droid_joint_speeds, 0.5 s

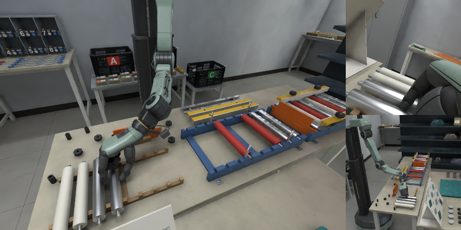R joints 28 20 69 -51 -54 89, 612 -431 37, 31 -32 -89, -8 -95 31, 12, tips 20 34 148, 21 78 150, 8 52 86, -13 49 77. Torso joints 720. Base. Camera 937 -402 487, -71 38 -59, 46 89 2

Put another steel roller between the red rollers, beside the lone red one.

[-0.01, -0.02, 0.16, 0.07, -0.10, -0.12, 1.00, 0.000, 0.004, -0.002, 0.001, -0.003, -0.002, 0.000, 0.000, -0.014, 0.000, 0.001, -0.010, 0.000, 0.000, 0.000, 0.000]
